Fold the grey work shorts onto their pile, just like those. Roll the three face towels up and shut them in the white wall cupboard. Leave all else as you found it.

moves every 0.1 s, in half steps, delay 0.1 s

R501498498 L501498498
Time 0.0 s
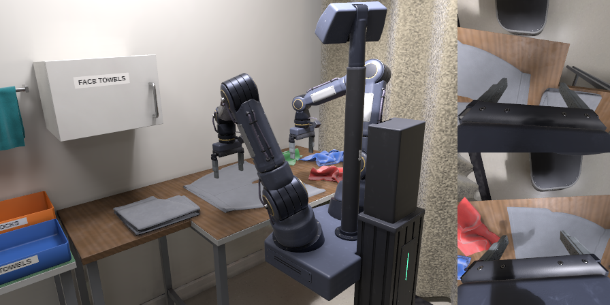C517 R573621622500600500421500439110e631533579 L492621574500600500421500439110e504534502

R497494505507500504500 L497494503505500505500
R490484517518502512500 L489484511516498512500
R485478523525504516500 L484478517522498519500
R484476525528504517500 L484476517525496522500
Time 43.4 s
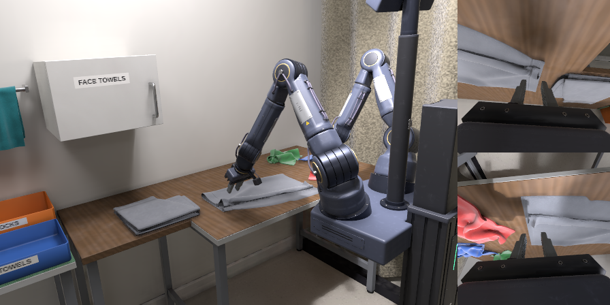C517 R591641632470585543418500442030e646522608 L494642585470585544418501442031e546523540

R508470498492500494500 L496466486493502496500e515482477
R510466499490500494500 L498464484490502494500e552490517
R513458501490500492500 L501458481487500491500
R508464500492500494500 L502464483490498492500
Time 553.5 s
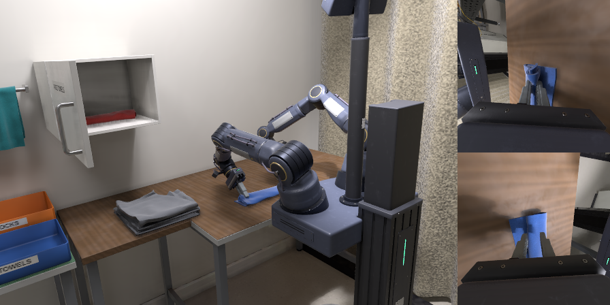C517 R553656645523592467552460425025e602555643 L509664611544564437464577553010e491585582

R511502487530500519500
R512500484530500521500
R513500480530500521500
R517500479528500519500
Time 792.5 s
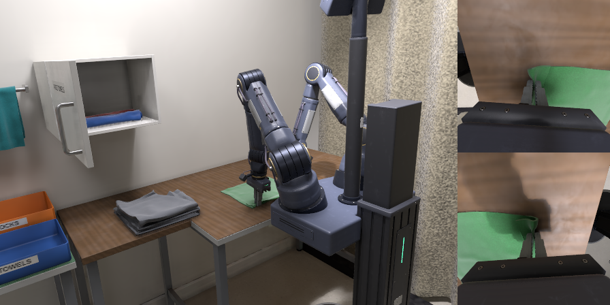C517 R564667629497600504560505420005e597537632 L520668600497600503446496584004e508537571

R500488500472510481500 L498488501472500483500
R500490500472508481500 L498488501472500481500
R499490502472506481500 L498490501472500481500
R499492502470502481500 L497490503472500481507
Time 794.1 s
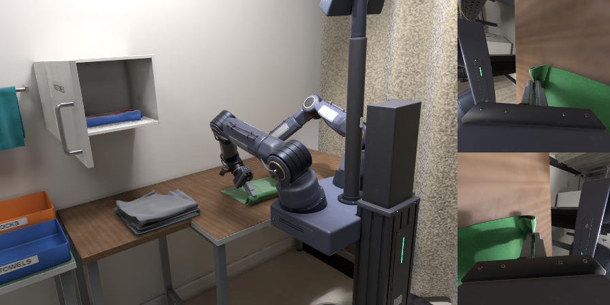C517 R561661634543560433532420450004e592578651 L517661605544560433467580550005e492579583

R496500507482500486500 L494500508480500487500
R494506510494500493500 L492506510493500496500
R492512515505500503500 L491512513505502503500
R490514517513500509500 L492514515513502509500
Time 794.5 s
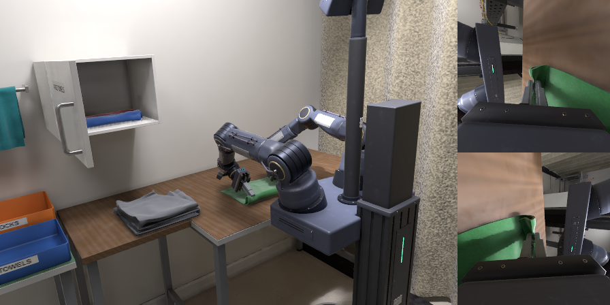C517 R560662636547550427527413458004e588585650 L516662607548550428473587542005e494587586

R490514517518500512500 L490516517518500512500
R490514517520500511500 L488514518518500514500
R490514515517500510500 L490514515518500512500
R494510510 L494508510
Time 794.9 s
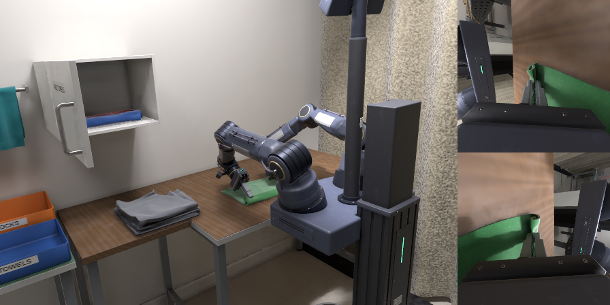C517 R557665640543561434533421448004e589582650 L513665611543561433467579551005e494583586

R499502502505500503500
hold
hold
hold
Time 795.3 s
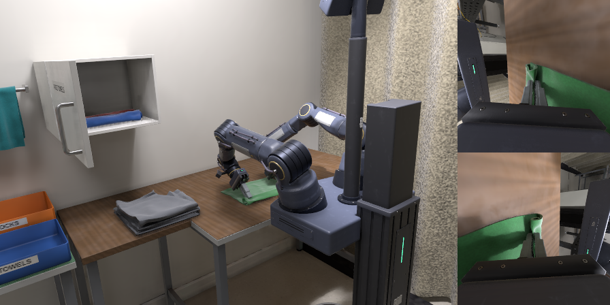C517 R557666641542564436534423446004e589581650 L513666612542564436465577554005e494583586

R502500499500500500511
hold
hold
hold
hold
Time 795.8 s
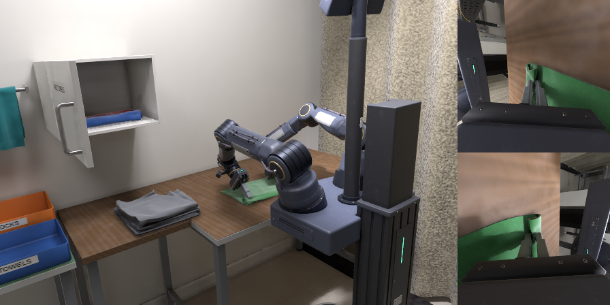C517 R557665641542564435534423446014e589581650 L513666612542564435465577554005e494583586

hold
R501502498
R503498495
R504496493501500502500
R504496493
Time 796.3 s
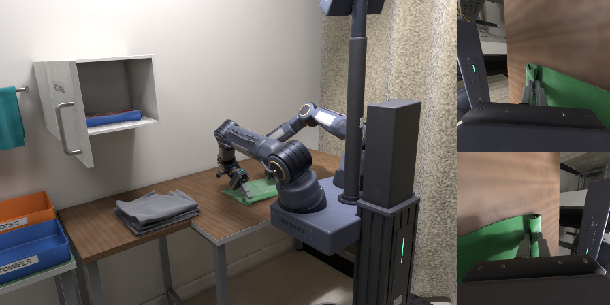C517 R557665640542564436534423446015e590580650 L513666612542564435465577554005e494583586

hold
hold
R498498501
R491492511508500506500
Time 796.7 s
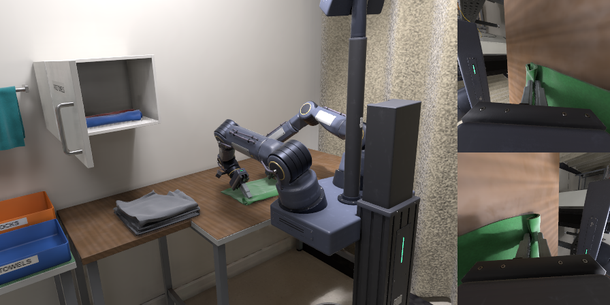C517 R557665640541564435535423446015e590580650 L513666612542564435465577554005e494583586

R483488521518500512500
R487482520525500514500
R492478510527500515500
R499474502528500517500
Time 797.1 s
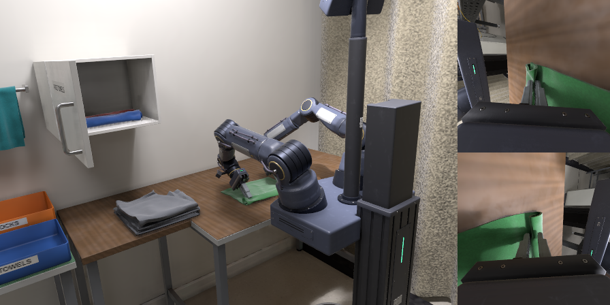C517 R555663644536575444540434437015e593571649 L513666612542564435465577554005e494583586

R501472498528500519500
R505474495528500519500
R507480494528500517512
R507488494529500517500
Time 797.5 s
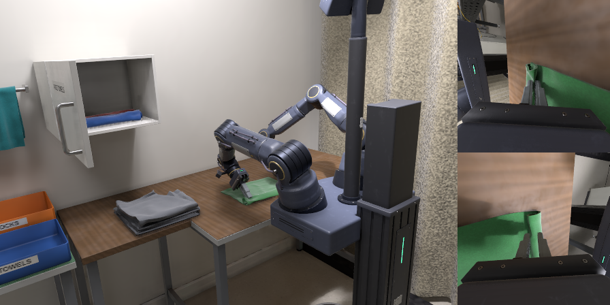C517 R555658643525589461548454426015e600555646 L513666612542564435465577554005e494583586

R508496492529500517500
R509500489530500519500e528454480
R511502487530500519500
R512502484530500519500
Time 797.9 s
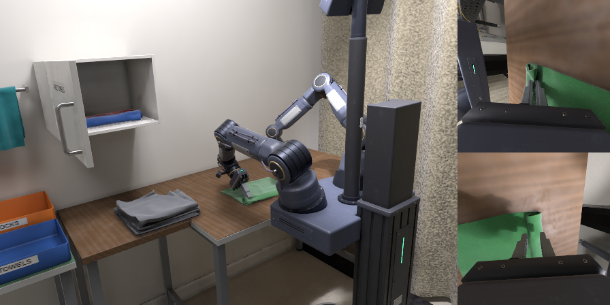C517 R557657642513597480553476418027e606545642 L513666612542564435465577554005e494583586

R514500482530500519500
R517500479530500519500
R517500477528500517500
R510498483516500512500
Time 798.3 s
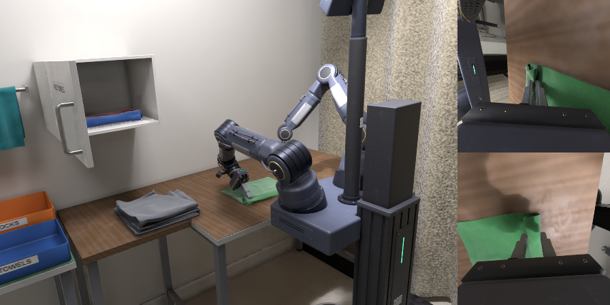C517 R560658638499600501554501416027e606534633 L513666612542564435465577554005e494583586

R504498493505500505500
L500500500
hold
hold
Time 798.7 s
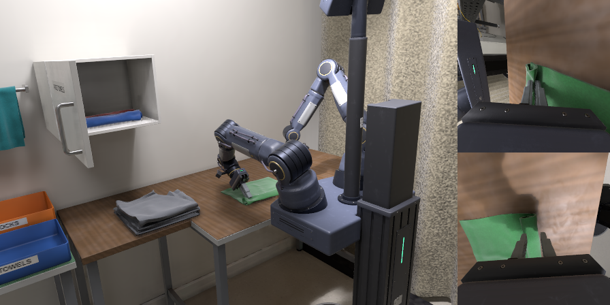C517 R561658637496600506554507416027e605533631 L513666612542564435465577554005e494583586

R502510499502498501500
R504520499504496501500
R503524497504496501500
R503524497502496501500
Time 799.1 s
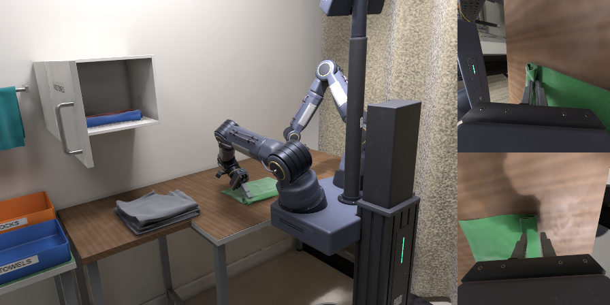C517 R561660637495600508555509417027e602534631 L513666612542564435465577554005e494583586

R501524498
R502524499
R498524501
R501524502
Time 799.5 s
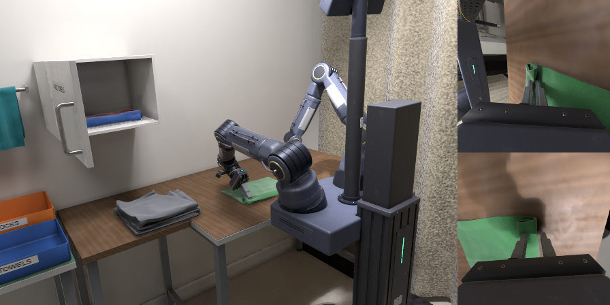C517 R561666637495600508556510418027e598537632 L513666612542564435465577554005e494583586

R500514500
R501506498502500499497
R501502498502500499500
R501504498502500501500
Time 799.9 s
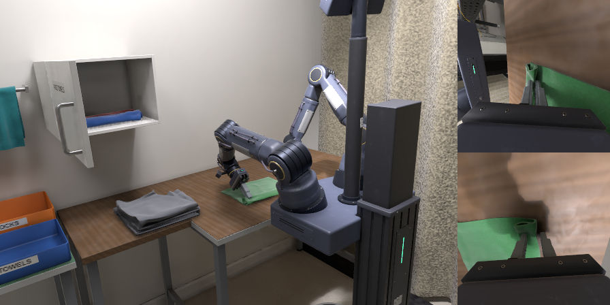C517 R561668638494599509557511418028e595537632 L513666612542564435465577554005e494583586

hold
R503502497502500501497
R503502497502500501500
R503502495502500501497
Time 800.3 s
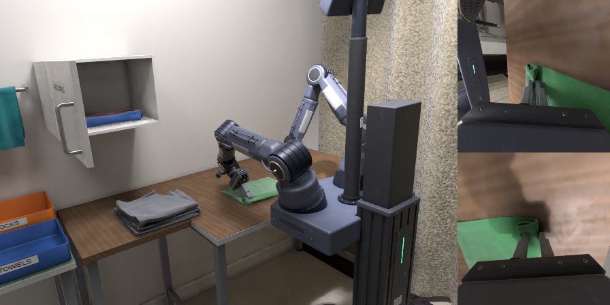C517 R561668638492599511556513418022e593536629 L513666612542564435465577554005e494583586

hold
R503502497500500500497
hold
R503502497500500500497
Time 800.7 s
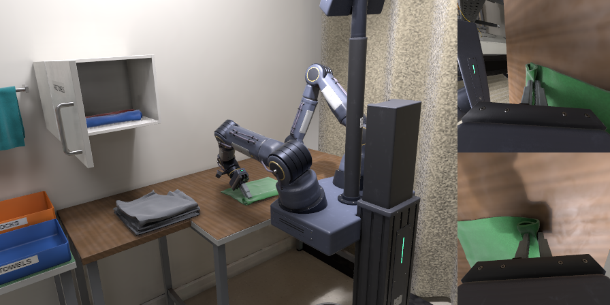C517 R561668638492599512556515419017e592536628 L513666612542564435465577554005e494583586

hold
R503502497499500498497
hold
R503504497499500498497
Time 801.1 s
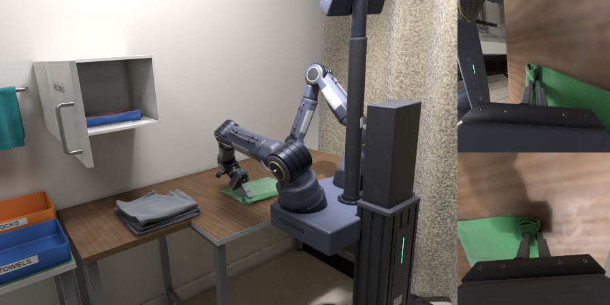C517 R561667638492599512556515419014e592536628 L513666612542564435465577554005e494583586

hold
R503504497500500500497
hold
R503502497499502498497
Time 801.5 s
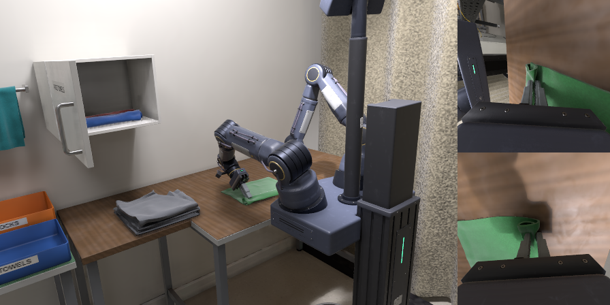C517 R561668638491599513556515419013e592536628 L513666612542564435465577554005e494583586

hold
R502504499498500501497
hold
hold
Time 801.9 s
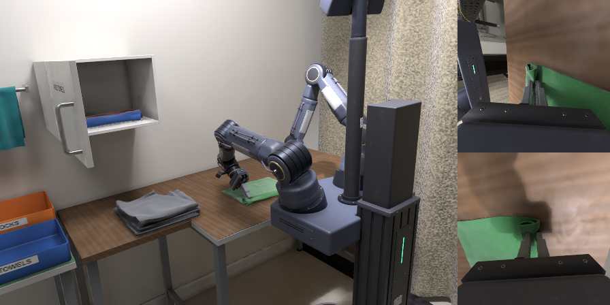C517 R561668638491599512556515418011e593536629 L513666612542564435465577554005e494583586

L501500498500500500511
hold
hold
hold
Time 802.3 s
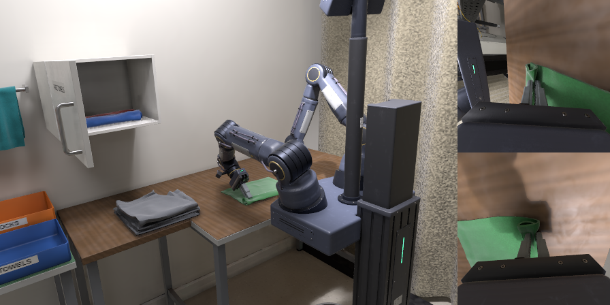C517 R561668638491599512556515418011e593536629 L513666612542564435465577553005e494584586

hold
L500502500
hold
L501498498502500501500
L504494493
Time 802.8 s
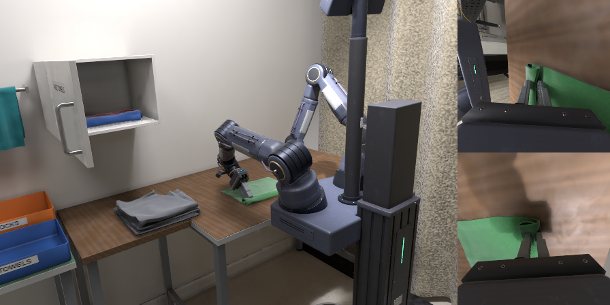C517 R561668638491599512556515419011e593536629 L513665612542564435465577553015e494583586

hold
hold
hold
L501496502
